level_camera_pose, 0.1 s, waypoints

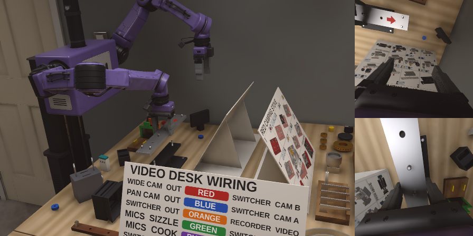R -100 592 1339, 0 100 0, -93 0 37, 56. L 81 415 1513, 0 100 0, 38 0 93, 94. Base. Camera 755, -3 37 93, 100 8 0
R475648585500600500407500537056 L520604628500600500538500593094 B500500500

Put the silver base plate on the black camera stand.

R475657585500600500407500538045 L520603628500600500538500593094 B501500500
